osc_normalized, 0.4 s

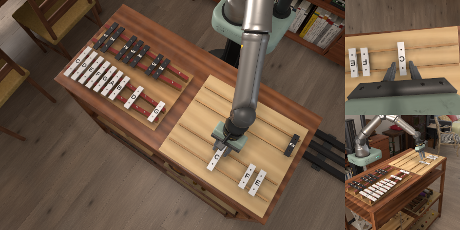R 638 275 932, 34 1 -94, 4 -100 0, 35. Base. Camera 904 278 1942, -26 -21 -94, -59 81 -2

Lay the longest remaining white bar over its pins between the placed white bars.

[0.009, 0.008, -0.017, 0.000, 0.000, 0.000, 0.37, 0.000, 0.000, 0.000]
